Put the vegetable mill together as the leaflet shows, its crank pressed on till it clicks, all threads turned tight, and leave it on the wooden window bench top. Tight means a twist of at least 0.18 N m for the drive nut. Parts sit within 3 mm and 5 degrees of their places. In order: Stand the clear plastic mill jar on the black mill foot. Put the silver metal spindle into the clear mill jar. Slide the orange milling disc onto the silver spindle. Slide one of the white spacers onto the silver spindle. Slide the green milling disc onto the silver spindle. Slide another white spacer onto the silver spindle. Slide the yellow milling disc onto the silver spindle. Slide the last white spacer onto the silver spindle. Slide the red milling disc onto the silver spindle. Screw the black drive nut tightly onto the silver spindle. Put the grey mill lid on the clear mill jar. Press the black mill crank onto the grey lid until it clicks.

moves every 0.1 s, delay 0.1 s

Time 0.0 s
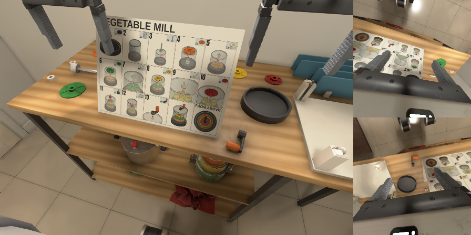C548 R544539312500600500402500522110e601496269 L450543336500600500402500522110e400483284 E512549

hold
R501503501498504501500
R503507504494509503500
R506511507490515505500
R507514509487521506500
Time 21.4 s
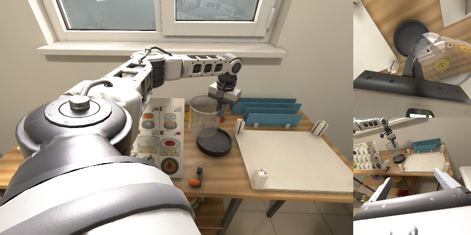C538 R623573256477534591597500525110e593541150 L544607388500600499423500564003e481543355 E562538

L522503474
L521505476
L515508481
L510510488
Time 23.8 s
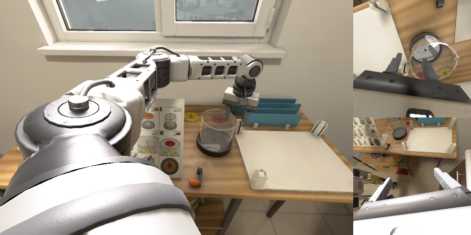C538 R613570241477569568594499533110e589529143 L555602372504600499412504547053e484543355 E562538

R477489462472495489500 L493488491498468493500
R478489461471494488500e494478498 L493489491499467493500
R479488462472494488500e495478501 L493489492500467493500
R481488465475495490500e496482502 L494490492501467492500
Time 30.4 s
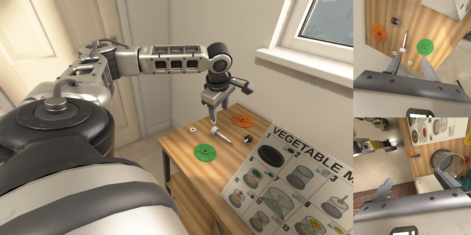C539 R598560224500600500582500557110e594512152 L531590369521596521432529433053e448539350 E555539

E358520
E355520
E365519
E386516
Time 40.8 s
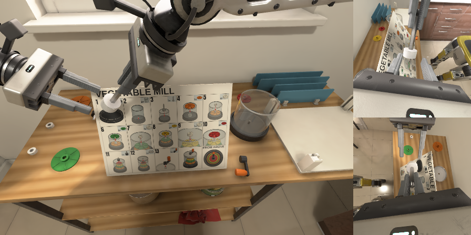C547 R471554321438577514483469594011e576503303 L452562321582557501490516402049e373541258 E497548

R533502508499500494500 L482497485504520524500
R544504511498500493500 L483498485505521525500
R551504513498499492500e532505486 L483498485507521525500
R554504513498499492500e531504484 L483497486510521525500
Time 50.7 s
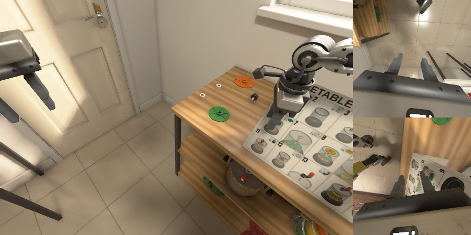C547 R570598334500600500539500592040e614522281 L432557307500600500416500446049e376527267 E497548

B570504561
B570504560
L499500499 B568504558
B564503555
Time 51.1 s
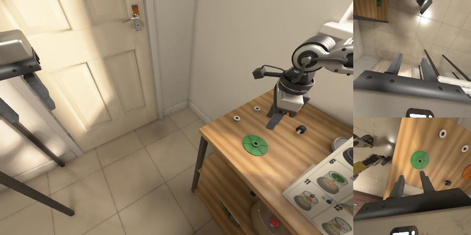C547 R571598334500600500539500592040e615522274 L432557307500600500416500446049e378527266 E497548

B560503552
B556503549
L500500500 B552502545
B546501540
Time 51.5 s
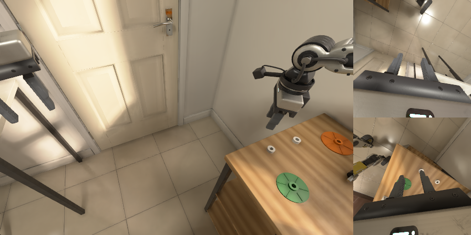C547 R571598334500600500539500592040e615522276 L431557307500600500416500446049e377527266 E497548

B539501533
B531501527
B523501521
B516500514
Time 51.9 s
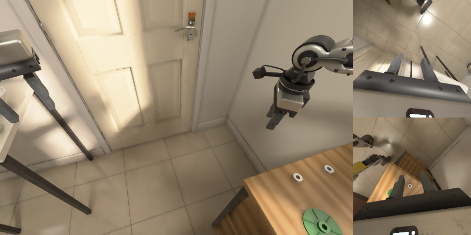C547 R571598334500600500539500592040e615522278 L432558307500600500416500446049e377527266 E497548

R501499499 L501499499 B508500507
R502500499
hold
L500500500
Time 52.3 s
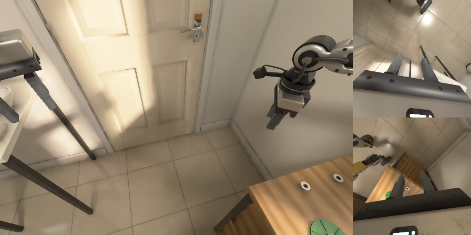C547 R571598334500600500539500592040e614522281 L432557307500600500416500446049e377527267 E497548

hold
hold
hold
hold
R500503500 L500503500
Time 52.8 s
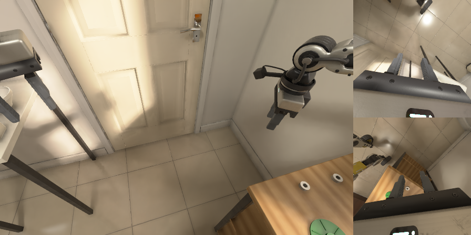C547 R571598334500600500539500592040e614522280 L432557307500600500416500446049e377527267 E497548

R500509500e500509500 L500509500e500509500
R500517500e500517500 L500517500e500517500
R500523500e500522500 L500523500e500522500
R500525500e500522501 L500525500e500523499
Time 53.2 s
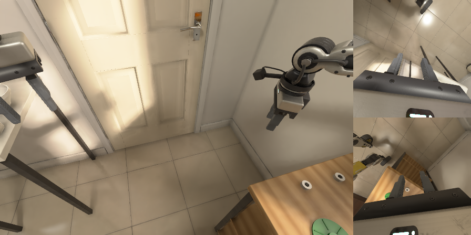C547 R571598334500600500539500592040e614524280 L432558307500600500416500446049e377529267 E497548

R500520500e500519501 L500520500e500519499
R500515501e500515500 L500515500e500515500
R500515500e500515500 L500514500e500515500
R500515500e500516500 L500515500e500515500
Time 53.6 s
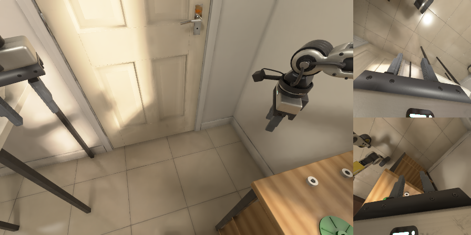C547 R571600334500600500539500592040e614524281 L432560307500600500416500446049e377529267 E497548

R500511500e500514499 L500512500e501514501
R500505500e500509498 Le500509502
hold
hold
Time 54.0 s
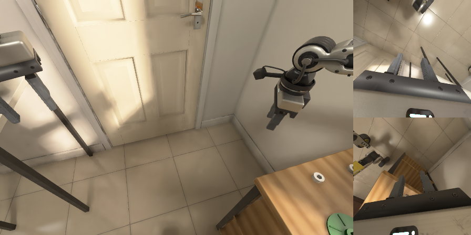C547 R571597334500600500539500592040e614522280 L432557307500600500416500446049e377527267 E497548

hold
hold
E495499
E476493
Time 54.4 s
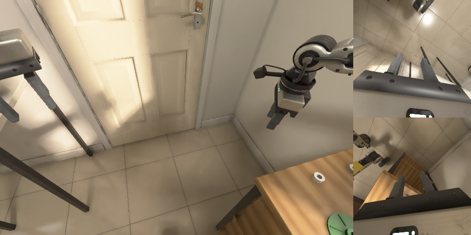C547 R571597334500600500539500592040e614522280 L432557307500600500416500445049e377527267 E497548

E445483
E411472
E383463
E366457
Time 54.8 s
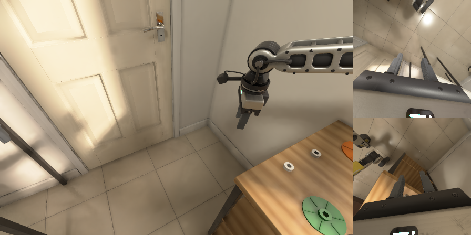C543 R543599349500600500514500599040e599523307 L415559287500600500432500426049e372528235 E482543

E362456
E371459
E394466
E427477
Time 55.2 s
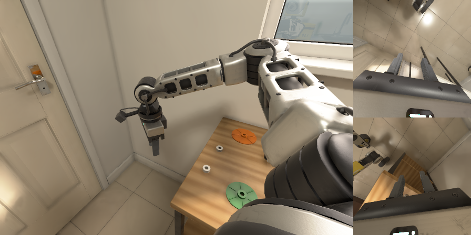C532 R472602353500600500458500591040e541527348 L399562231500600500484500401049e391532164 E449533

hold
hold
hold
hold
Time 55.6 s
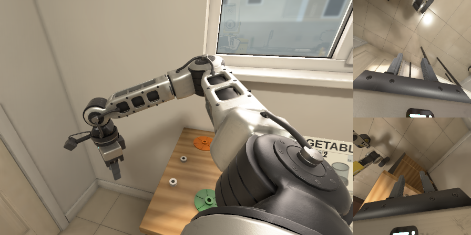C529 R449603345500600500441500581040e518528354 L400563212500600500503500400049e406533144 E438529

hold
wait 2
R509501507
R518502515
R527504523
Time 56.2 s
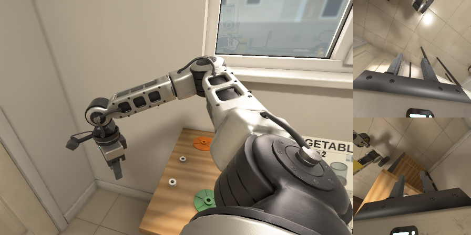C529 R452604347500600500441500581040e519528354 L400563212500600500503500400049e406533144 E438529

R533505528500501500500
R538505532
R540505534
R540505535
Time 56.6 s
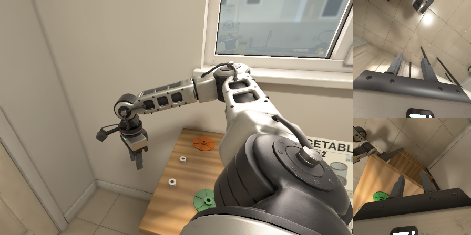C529 R466606360500600500442500581040e534532354 L400563212500600500503500400049e406533144 E438529

R540506535
R540506534500501500500
R540505534
R540505534
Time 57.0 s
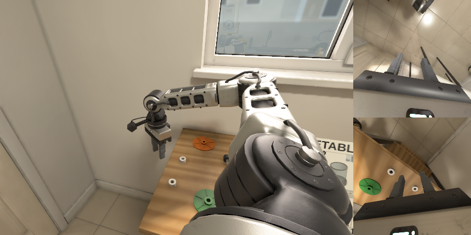C529 R482608373500600500442500582040e549537350 L400563212500600500503500400049e406533144 E438529

R540506534500501499500
R540506535
R540505535
R540505534
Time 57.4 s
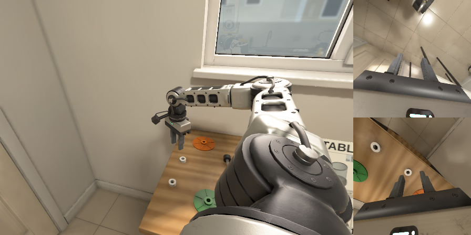C529 R502610390500600500443500582040e556539347 L400563212500600500503500400049e406533144 E438529

R540505534501501500500
R540506534
R539506534
R536505532
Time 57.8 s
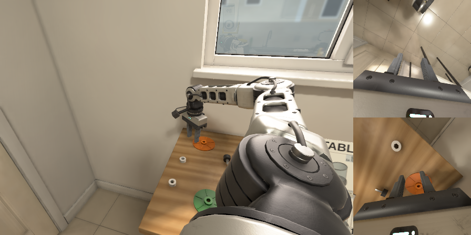C529 R519613405500600500444500583040e558540346 L400563212500600500503500400049e406533144 E438529

R532504529
R525503521
R517502515
R509501508
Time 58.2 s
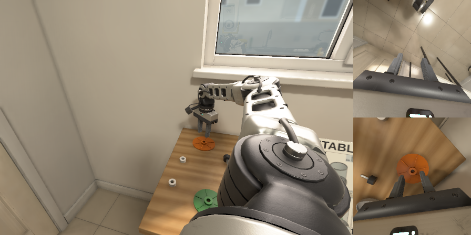C529 R532614415500600500444500583040e552539349 L400563212500600500503500400049e406533144 E438529

R503500503500501500500
hold
hold
hold
hold
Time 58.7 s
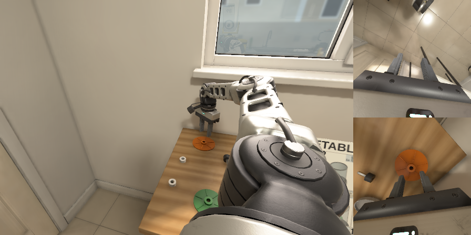C529 R534615417500600500445500583040e550539350 L400563212500600500503500400049e406533144 E438529

R499509499500499500500
R499517498500498500500
R499523498500498499500
R500525498500498500500
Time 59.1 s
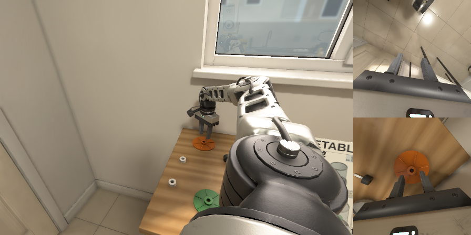C529 R533619416500600500443500582040e549540350 L400563212500600500503500400049e406533144 E438529

R500521499
R500514500
R499507500
R500503500
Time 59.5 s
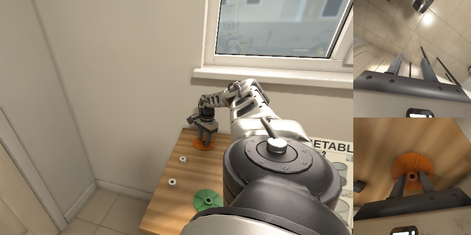C529 R533628416500600500442500582040e544542351 L400563212500600500503500400049e406533144 E438529

hold
hold
R500501500500500500460
hold
hold
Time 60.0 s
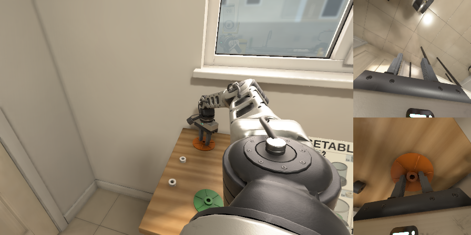C529 R533628416500600500442500582025e544542351 L400563212500600500503500400049e406533144 E438529

hold
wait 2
R500492499
R499482497
R499470494
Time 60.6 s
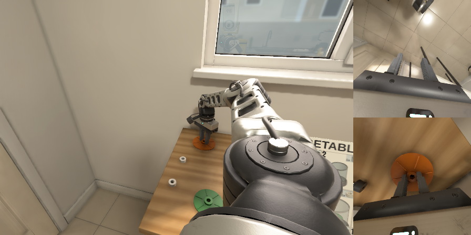C529 R533625415500600500442500582025e545542351 L400563212500600500503500400049e406533144 E438529

R499461492500501500500
R499454491500502500500
R499451489499502500500
R500450488499502500500
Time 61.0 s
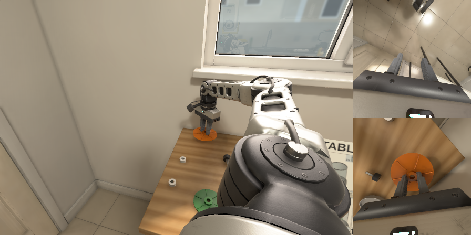C529 R532608412500600501444499583025e557539346 L400563212500600500503500400049e406533144 E438529

R500449488500502500500
R499450487500502500500
R498451485
R498455485499501500500
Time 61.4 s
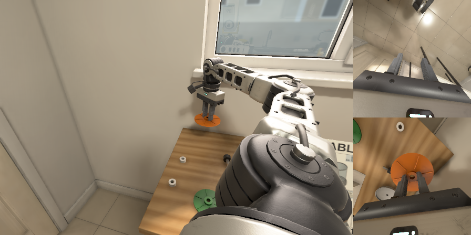C529 R532586407499600501446499584025e564539342 L400563212500600500503500400049e406533144 E438529

R499461486499502500500
R499471490
R499480493
R499490497e496502502
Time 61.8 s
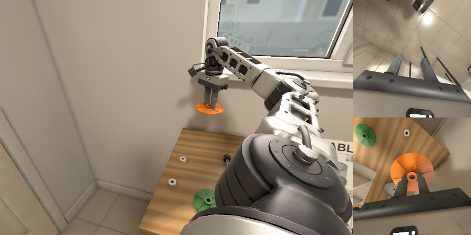C529 R532570401499600500448499585025e565539341 L400563212500600500503500400049e406533144 E438529

R499497499
hold
hold
R500500500
R500496500e500495500 L500495500e500494500
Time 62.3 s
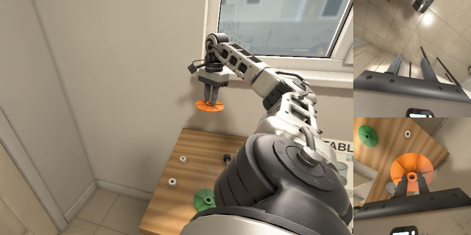C529 R532568401499600500448500585025e564539342 L400563212500600500503500400049e406533144 E438529

R500487500e500487500 L500487500e500486500
R500479500e499481501 L500480500e500480500
R500475500e498480501 L500476500e499479501
R500476500e499478501 L500476500e499478501
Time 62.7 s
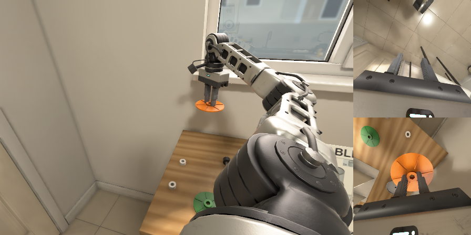C529 R532568401499600500448500585025e564539342 L400563212500600500503500400049e406533144 E438529

R500477500e500477500 L500477500e500477500
R500479500e500478500 L500479500e500478500
R500483500e501479499 L500483500e501480499
R500491500e502486499 L500491500e501487499
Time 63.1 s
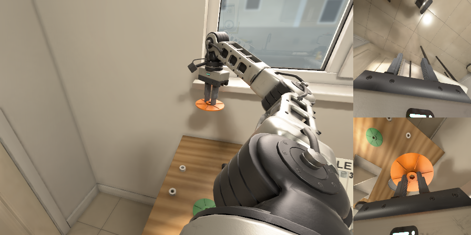C529 R532567401499600500448500585025e564540342 L400562212500600500503500400049e406533144 E438529

hold
hold
hold
hold
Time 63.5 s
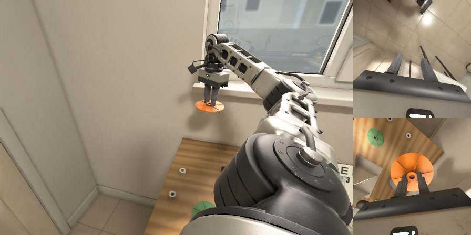C529 R532568401499600500448500585025e565539342 L400563212500600500503500400049e406533144 E438529

L500500500 B498500500
B493500499
B483500499
B471500498
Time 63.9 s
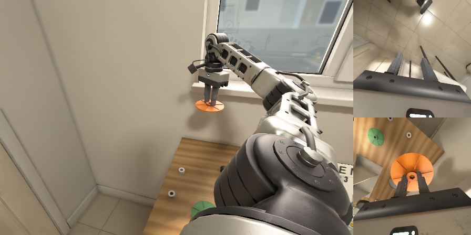C529 R532568401500600500448500585025e564539342 L400563212500600500503500400049e406533144 E438529

B461500498
B452500497
B445500497
B440500496
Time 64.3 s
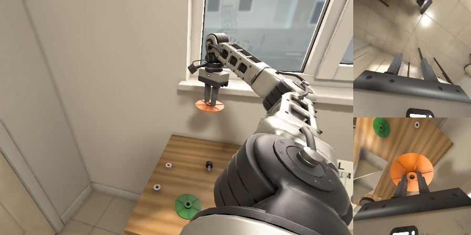C529 R532568401500600500448500585025e562539343 L400563212500600500503500400049e403533145 E438529

B436500496
B434501496
B434501496
B435500495
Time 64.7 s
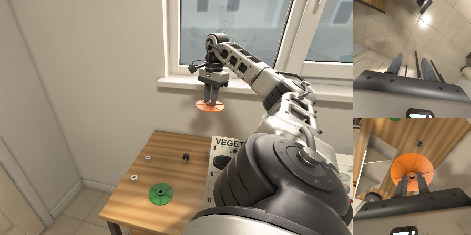C529 R532568401499600500448500585025e561539343 L400563212500600500503500400049e403533146 E438529

B439500496
B444500497
B451500497
B460500497
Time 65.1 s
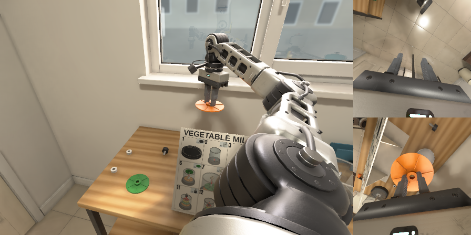C529 R532568401499600500448499585025e564539342 L400563212500600500503500400049e405533144 E438529

B469500498
B479500499
B490500499
B498500495
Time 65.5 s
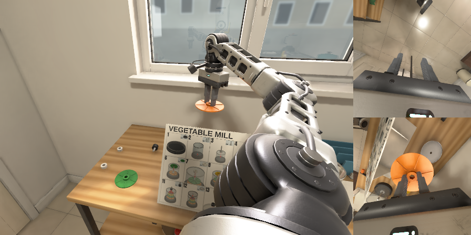C529 R532568401499600500448499585025e563539342 L400563212500600500503500400049e405533144 E438529

B501500484
B501500470
R503500500 L501499501 B500500456
B500500445
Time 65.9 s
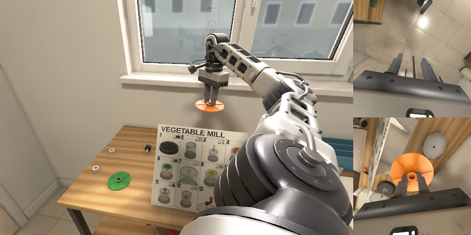C529 R532568401500600500448500585025e563539343 L400563212500600500503500400049e407533142 E438529

R501500500 L500500501 B499500436
R501500500 B499500431
B500500428
R501500499500501500500 B500500428
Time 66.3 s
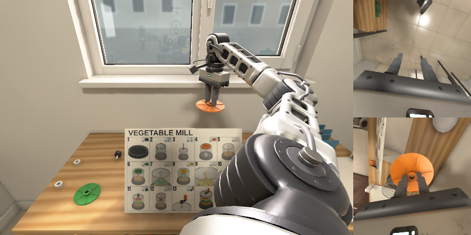C529 R533568401499600500448500585025e561539343 L400563212500600500503500400049e408533142 E438529

B500500431
B500500437
R499500500 B500500446
B500500458
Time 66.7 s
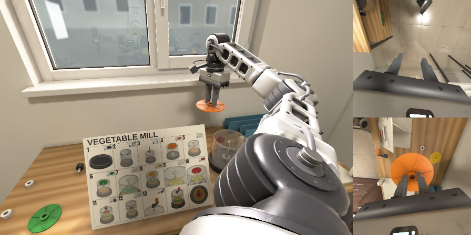C529 R533568401499600500448499586025e562539342 L400563212500600500503500400049e407533142 E438529

B500500472
R499499500 L500500499 B500500486
R498499500500499499500 L500500498
hold
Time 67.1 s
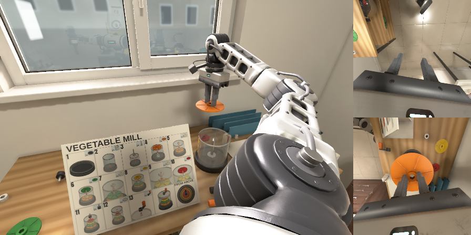C529 R532568401499600500448500586025e565539341 L400563212500600500503500400049e406533144 E438529

hold
hold
R501501501
R505507503
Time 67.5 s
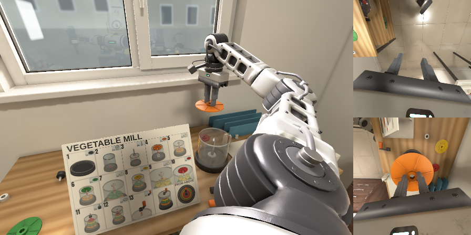C529 R532568401500600500448500585025e564539342 L400563212500600500503500400049e406533144 E438529

R511515505
R517523508
R520528510
R523532512
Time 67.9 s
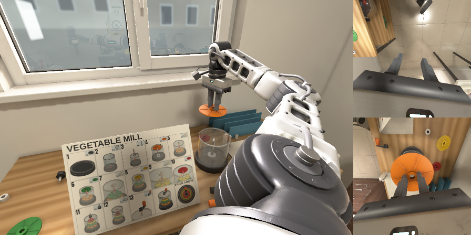C529 R537576404500600500448500585025e566540341 L400563212500600500503500400049e406533144 E438529

R525535513
R526537514
R525536513
R522531512
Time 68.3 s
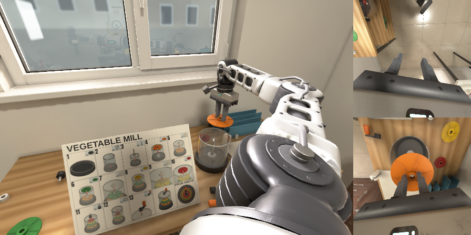C529 R548592409500600500448500585025e567540340 L400563212500600500503500400049e406533144 E438529

R519526510500499501500
R514520508
R510514506
R505507503
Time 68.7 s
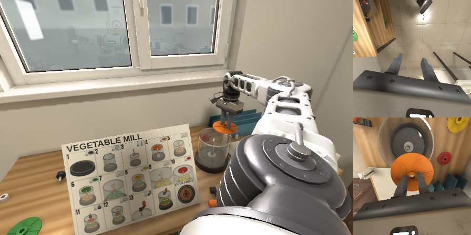C529 R556602413499600499447500585025e564540342 L400563212500600500503500400049e406533144 E438529

hold
hold
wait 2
R494500495e505505496
R487500491
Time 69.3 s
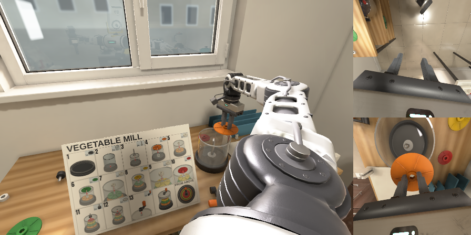C529 R557604414499600500447500585025e563540343 L400563212500600500503500400049e406533144 E438529

R480501488500501500500
R476502485
R476505485
R480508487
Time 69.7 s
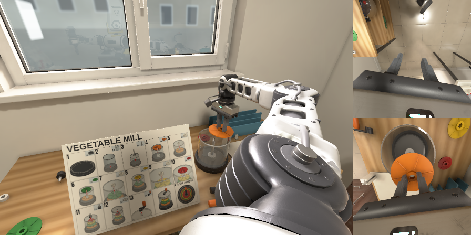C529 R550604410499600500448500585025e567541340 L400563212500600500503500400049e406533144 E438529

R487512491
R492514494
R496514497500501500500
R499513499
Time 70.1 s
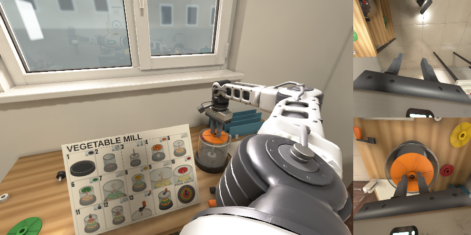C529 R542609405499600500448500585025e568541339 L400563212500600500503500400049e406533144 E438529

R500511500500500500500
R500510501
R500508500
R500505500
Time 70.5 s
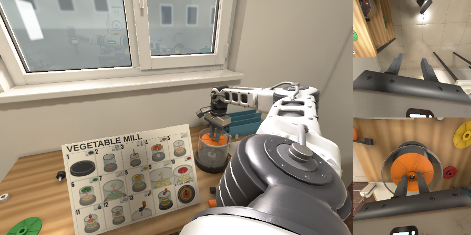C529 R542614404499600499448500586025e567541339 L400563212500600500503500400049e406533144 E438529

R500503500
hold
R500501500
hold
